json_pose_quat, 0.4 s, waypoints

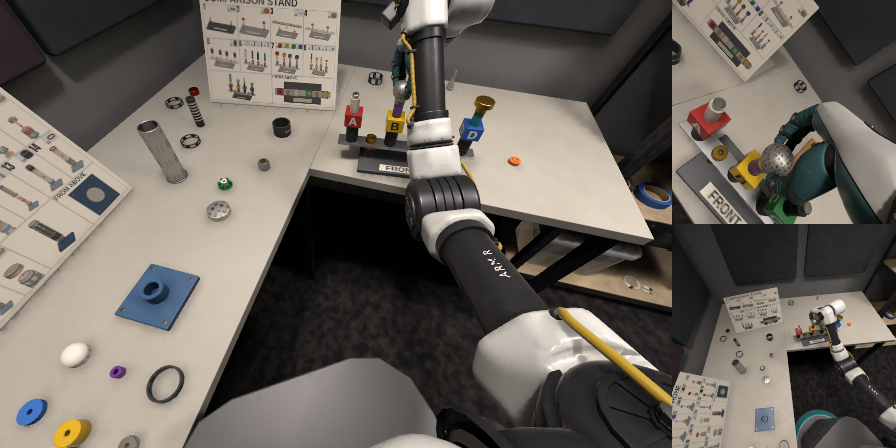R 653 -369 220, 2 -3 -100, 99 -12 2, 32, tips 15 21 124, 24 69 125, 7 68 125, -10 43 56, -22 41 51. Base. Head -18 48. Camera 118 -26 543, 55 -21 -81, -31 -95 3
{"arm": {"position": [0.653, -0.369, 0.220], "rotation": [0.017, 0.748, 0.664, -0.004], "gripper": 0.032, "thumb": [0.015, 0.021, 0.124], "index": [0.024, 0.069, 0.125], "middle": [0.007, 0.068, 0.125], "ring": [-0.010, 0.043, 0.056], "little": [-0.022, 0.041, 0.051]}, "base": [0.000, 0.000, 0.000], "head": [-0.315, 0.839]}

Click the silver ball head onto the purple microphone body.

{"arm": {"position": [0.653, -0.369, 0.217], "rotation": [0.012, 0.747, 0.665, -0.008], "gripper": 0.018, "thumb": [0.017, 0.042, 0.119], "index": [0.023, 0.059, 0.123], "middle": [0.006, 0.058, 0.122], "little": [-0.021, 0.041, 0.051]}}
